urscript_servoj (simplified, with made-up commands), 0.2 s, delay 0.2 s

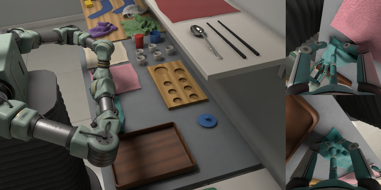R joints 72 33 -86 120 -138 106 128, 393 -92 23, -2 9 -100, -26 96 9, 9, tips 0 -7 147, 11 7 148, -15 9 148. L joints 62 43 -72 110 -113 96 90, 387 112 33, -27 -42 -87, 47 73 -50, 40, tips 0 28 147, 25 -14 147, -24 -14 147. Torso joints 329. Base. Camera 374 -932 899, 16 74 -65, 96 -26 -6
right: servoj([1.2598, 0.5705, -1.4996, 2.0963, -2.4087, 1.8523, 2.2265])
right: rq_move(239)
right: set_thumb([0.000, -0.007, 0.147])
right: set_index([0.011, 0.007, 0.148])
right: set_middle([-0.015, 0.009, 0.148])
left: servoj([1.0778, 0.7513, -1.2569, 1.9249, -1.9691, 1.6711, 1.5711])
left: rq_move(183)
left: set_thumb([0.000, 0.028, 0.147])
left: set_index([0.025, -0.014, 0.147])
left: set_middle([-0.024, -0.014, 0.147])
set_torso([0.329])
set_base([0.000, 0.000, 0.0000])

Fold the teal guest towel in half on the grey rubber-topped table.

right: servoj([1.2572, 0.5695, -1.5033, 2.0921, -2.4099, 1.8520, 2.2254])
right: rq_move(255)
right: set_thumb([0.000, 0.004, 0.143])
right: set_index([-0.001, -0.001, 0.141])
right: set_middle([-0.002, 0.002, 0.142])
left: set_middle([-0.024, -0.014, 0.146])
set_base([0.000, 0.000, -0.0001])
